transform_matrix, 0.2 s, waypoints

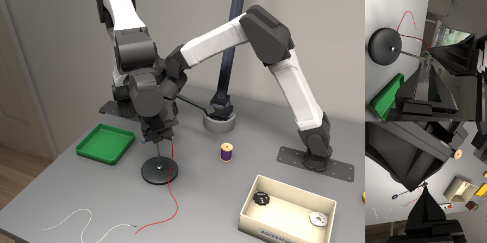R 248 -48 126, -9 35 -93, -55 76 34, 0. L 233 -82 121, 96 -5 -28, 28 -1 96, 22. Camera 789 239 645, -72 -33 -61, -41 91 -1
right matrix: -0.831 -0.549 -0.089 0.248 -0.542 0.763 0.353 -0.048 -0.126 0.341 -0.931 0.126; gripper: 0.000
left matrix: 0.050 0.276 0.960 0.233 0.999 -0.014 -0.047 -0.082 0.001 0.961 -0.277 0.121; gripper: 0.022

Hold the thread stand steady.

left matrix: 0.123 0.320 0.939 0.223 0.988 -0.131 -0.085 -0.079 0.096 0.938 -0.332 0.122
